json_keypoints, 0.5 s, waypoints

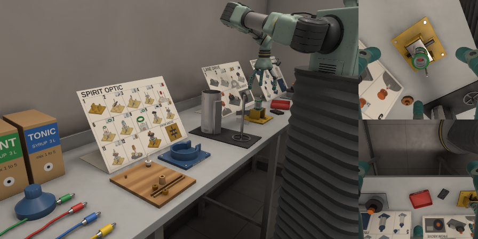R 394 -382 371, 0 0 -100, 0 100 0, 142, tips 0 -82 147, 71 41 147, -71 41 147. L 487 46 181, 0 0 -100, -88 -47 0, 117, tips 0 67 147, 58 -33 147, -58 -34 147. Base. Camera -671 910 458, 90 -31 -32, -33 -94 -1
{"right": {"points": [393.6, -382.4, 491.2, 393.5, -463.1, 371.0, 393.5, -301.0, 371.4], "thumb": [0.0, -81.8, 146.7], "index": [70.7, 40.8, 146.7], "middle": [-70.7, 40.8, 146.7]}, "left": {"points": [486.9, 46.7, 300.8, 426.5, 14.3, 180.8, 547.9, 78.6, 180.9], "thumb": [0.0, 66.5, 146.8], "index": [57.6, -33.2, 146.9], "middle": [-58.1, -33.5, 147.0]}, "base": [0.0, 0.0, 0.000]}

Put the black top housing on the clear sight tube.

{"right": {"points": [394.1, -383.3, 490.7, 394.0, -464.1, 370.5, 394.0, -302.0, 370.9]}, "left": {"points": [514.4, -66.7, 260.4, 464.4, -76.2, 140.2, 565.3, -57.1, 140.6], "thumb": [0.0, 54.1, 146.8], "index": [38.4, -21.8, 146.8], "middle": [-39.6, -22.7, 146.9]}}
